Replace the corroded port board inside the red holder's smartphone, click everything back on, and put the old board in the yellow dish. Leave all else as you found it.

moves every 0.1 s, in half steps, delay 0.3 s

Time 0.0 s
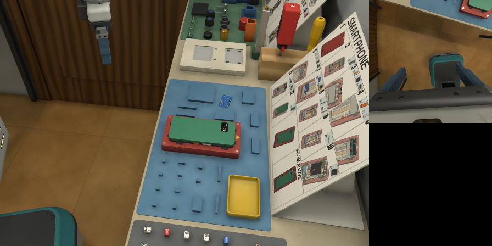C546 R453628434500600500518500402110e383534387

hold
B504500500
B514500500
B525500500
B533500499
B536500499
B533500499
B524500499
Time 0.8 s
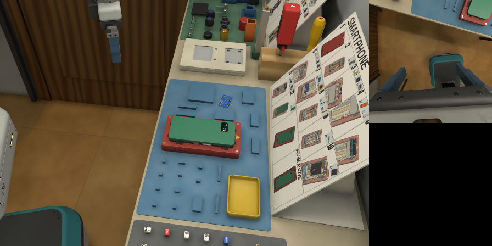C546 R463628436500600500518500402110e393534388

hold
hold
hold
hold
hold
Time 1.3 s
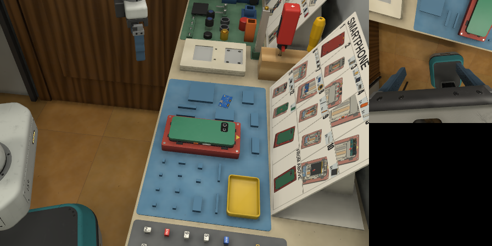C546 R472628438500600500518500402110e402534390

hold
hold
hold
R520504477500500500476 B500500500
R543510452500502500500
R559516434500506500500
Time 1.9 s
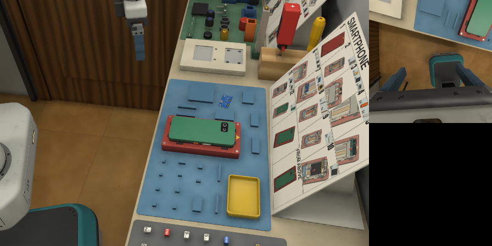C546 R473628438500600500518500402110e402534390

R565520428500508500500
R568522425500510500500
R570524424500514500500
R568528425500518500500
R565534428500522500500
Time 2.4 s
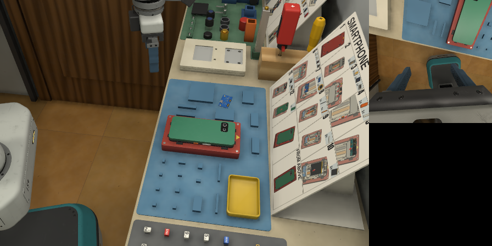C546 R486632423499600500514501401086e411536388

R560540431499524498500
R554544440499526498500
R539548457500520500500
R524546474500514500500
R509528489499508498500
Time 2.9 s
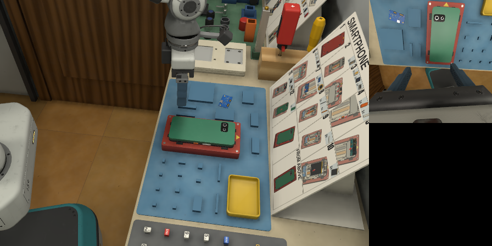C546 R503641404499600501495501400086e425541385

R501510497
hold
hold
R517498493
R534502487499500498500
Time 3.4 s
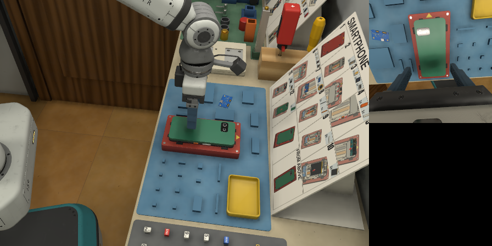C546 R507649399499600501485501401086e429543384

R531528489
R517552493
R508556497
R502546499
R498530501
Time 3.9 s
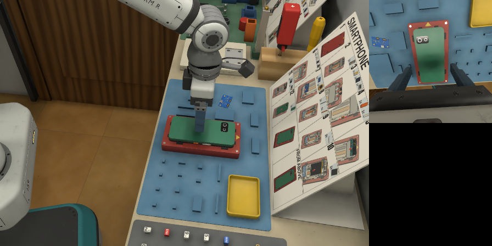C546 R512653397500600501486501401086e435547384

R500516500
R500508500
R499506498
R500504500498502501500
R500502500
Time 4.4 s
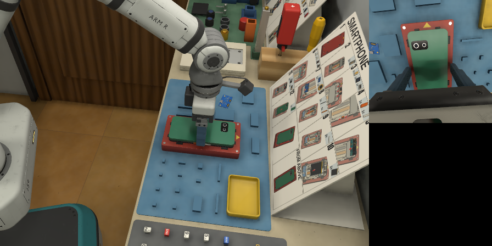C546 R513662397500600501485501401086e439550385

R500500500500500500500
hold
R500500500500500500486
hold
hold
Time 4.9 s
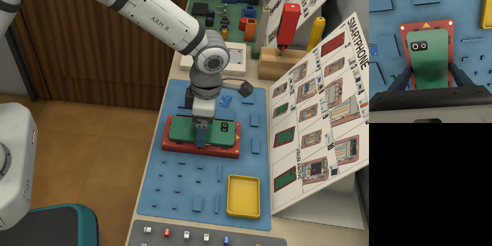C546 R513663397500600500485500401086e439550385

hold
hold
hold
R500498500500500500495
R500494500
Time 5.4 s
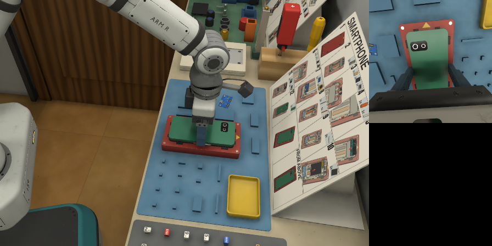C546 R513663397499600500485500401075e440550385

R500490500
R500482500
R497486499
R500494500
R500498500
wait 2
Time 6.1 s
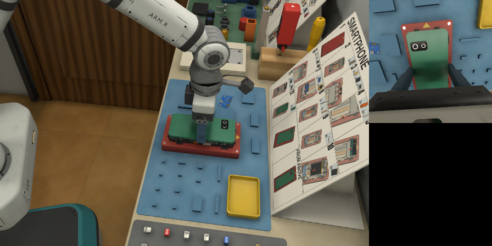C546 R513660397500600500485500401075e438549385

R494490480
R485484457
R478484435
R476494425
R476500417
R474506419
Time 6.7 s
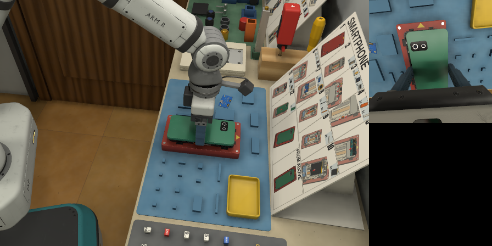C546 R511658391500600500485500401075e435547381

R475518427
R480530438
R489538462
R493538483
R497530495
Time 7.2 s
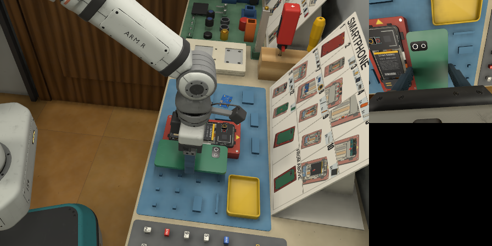C546 R504661370500600500485500401075e433545372

R499518498
R500508500
hold
hold
R500500500500500500514
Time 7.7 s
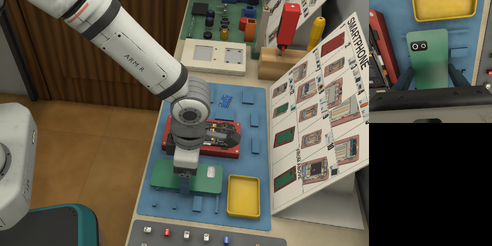C546 R503668366499600500485500401075e436547371

R500500500500500500506
hold
hold
hold
hold
R500494500
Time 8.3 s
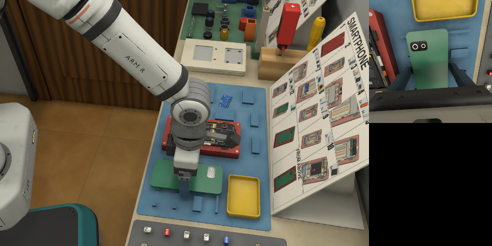C546 R503668366499600500485500401081e436547371

R500484500
R502470511
R508456526
R513456552500500500481
R521472578
